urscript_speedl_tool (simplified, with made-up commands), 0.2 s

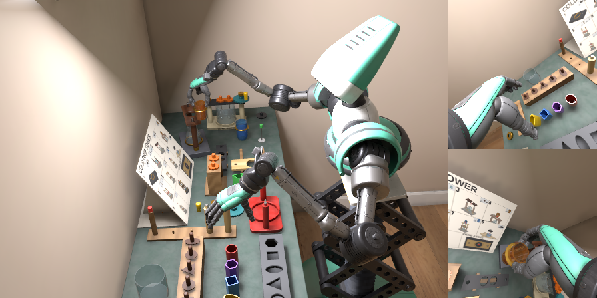R -169 921 1780, 0 100 1, -92 0 39, 41, tips 15 19 124, 23 75 125, 6 75 125, -10 43 56, -22 42 51. L -47 917 1043, 0 100 0, 100 0 0, 96, tips 15 12 123, 21 -106 124, 4 -106 125, -12 -107 122, -28 -104 102. Base. Camera 1226, -4 54 84, 100 8 0

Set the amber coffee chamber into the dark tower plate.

right: speedl(in_tool([-0.057, 0.055, -0.006, 0.00, 0.00, 0.00]), a=5)
right: rq_move(186)
right: set_thumb([0.000, 0.000, 0.000])
right: set_index([0.000, 0.000, 0.000])
right: set_middle([0.000, 0.000, 0.000])
right: set_ring([0.000, 0.000, 0.000])
right: set_little([0.000, 0.000, 0.000])
left: speedl(in_tool([0.000, 0.000, 0.000, 0.00, 0.00, 0.00]), a=5)
left: rq_move(0)
left: set_thumb([0.000, 0.000, 0.000])
left: set_index([0.000, 0.000, 0.000])
left: set_middle([0.000, 0.000, 0.000])
left: set_ring([0.000, 0.000, 0.000])
left: set_little([0.000, 0.000, 0.000])
set_base([0.000, 0.000, 0.00])
